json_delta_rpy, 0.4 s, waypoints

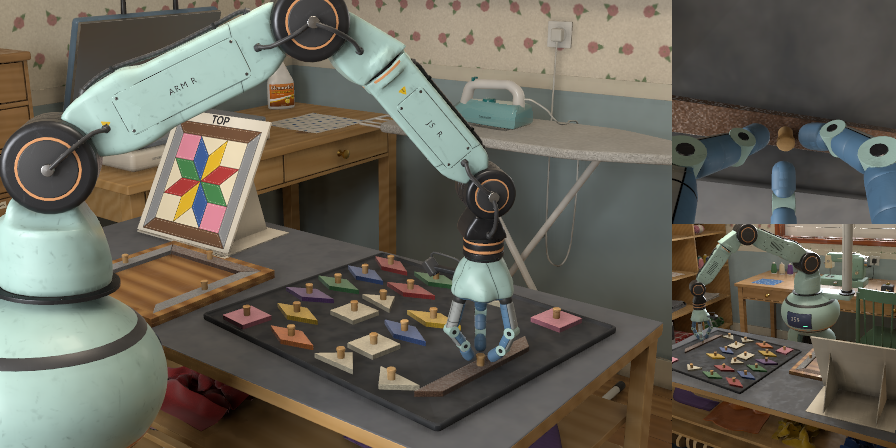R 444 -369 823, 1 0 -100, 89 -45 1, 25, tips 0 -20 146, 18 10 146, -18 10 147. Base. Camera -631 -1018 1413, 72 63 -30, 65 -76 -2

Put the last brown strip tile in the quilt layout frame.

{"arm": {"position": {"x": -0.3, "y": 0.6, "z": -12.3}, "grip": 0.10, "thumb": {"thumb_x": 0.0, "thumb_y": 7.2, "thumb_z": 0.0}, "index": {"index_x": -5.4, "index_y": -2.7, "index_z": 0.1}, "middle": {"middle_x": 5.9, "middle_y": -3.2, "middle_z": 0.1}}}
